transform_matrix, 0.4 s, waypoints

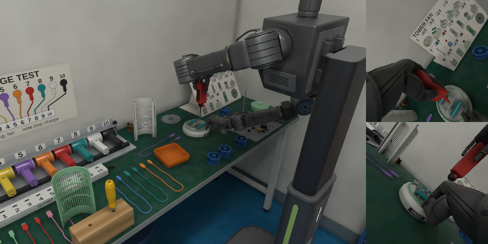R 465 -52 842, 51 3 -86, 86 4 51, 0, tips 17 37 67, 14 43 105, 5 37 63, -9 34 56, -19 32 50. L 539 -83 1026, -1 0 -100, -95 30 1, 35, tips 15 -15 105, 16 -64 105, 3 -63 105, -10 -62 102, -23 -59 92. Base. Camera -360 953 1582, 62 -62 -48, -70 -72 2
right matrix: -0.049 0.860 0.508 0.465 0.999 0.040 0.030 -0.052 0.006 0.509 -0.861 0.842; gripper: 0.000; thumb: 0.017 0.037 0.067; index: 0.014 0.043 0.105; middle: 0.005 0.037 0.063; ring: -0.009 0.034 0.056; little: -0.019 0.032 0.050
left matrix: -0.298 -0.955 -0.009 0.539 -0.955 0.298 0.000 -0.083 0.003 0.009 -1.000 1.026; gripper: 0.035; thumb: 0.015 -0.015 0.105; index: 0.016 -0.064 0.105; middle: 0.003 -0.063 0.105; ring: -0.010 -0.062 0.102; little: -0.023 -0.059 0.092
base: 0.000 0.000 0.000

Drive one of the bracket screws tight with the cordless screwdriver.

right matrix: -0.048 0.866 0.498 0.468 0.999 0.042 0.024 -0.054 0.000 0.499 -0.867 0.835; thumb: 0.018 0.037 0.068; index: 0.013 0.050 0.106
left matrix: -0.300 -0.954 -0.011 0.541 -0.954 0.300 0.000 -0.083 0.003 0.010 -1.000 1.021; gripper: 0.018; thumb: 0.014 -0.059 0.084; index: 0.017 -0.037 0.096; middle: 0.004 -0.050 0.100; ring: -0.010 -0.056 0.100; little: -0.023 -0.060 0.092
